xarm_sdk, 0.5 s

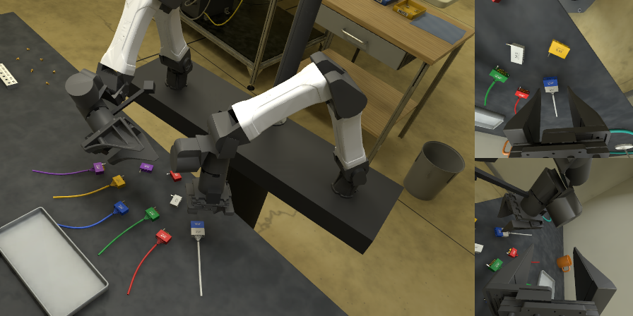R 445 -59 1005, 24 96 -17, 60 -1 80, 75. L 377 68 855, 21 16 -97, -67 74 -2, 50. Camera 922 369 1659, -65 -30 -70, -57 80 19
right.set_servo_cartesian([444.7, -58.6, 1005.4, 101.8, -35.1, 158.8])
right.set_gripper_position(850)
left.set_servo_cartesian([376.9, 67.5, 855.4, -178.7, 15.1, -137.7])
left.set_gripper_position(567)

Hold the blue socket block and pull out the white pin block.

right.set_servo_cartesian([449.8, -46.2, 1005.0, 99.9, -37.0, 162.4])
left.set_servo_cartesian([377.0, 67.7, 855.6, -178.7, 15.1, -137.7])
